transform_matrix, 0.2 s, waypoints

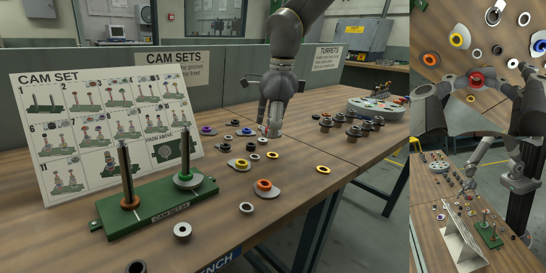R 511 -42 99, 1 -1 -100, 57 -82 2, 28, tips 0 -29 157, 30 95 176, 0 22 159, -30 97 175. Camera 206 516 362, 65 -63 -43, -68 -73 3
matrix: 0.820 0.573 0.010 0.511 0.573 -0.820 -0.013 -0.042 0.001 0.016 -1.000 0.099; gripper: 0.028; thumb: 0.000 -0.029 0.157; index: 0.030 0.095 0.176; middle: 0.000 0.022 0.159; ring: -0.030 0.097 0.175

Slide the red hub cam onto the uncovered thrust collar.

matrix: 0.520 0.854 0.011 0.545 0.854 -0.520 -0.005 0.046 0.002 0.012 -1.000 0.149; gripper: 0.014; thumb: 0.000 -0.016 0.151; index: 0.030 0.094 0.176; middle: 0.000 0.000 0.148; ring: -0.030 0.095 0.176
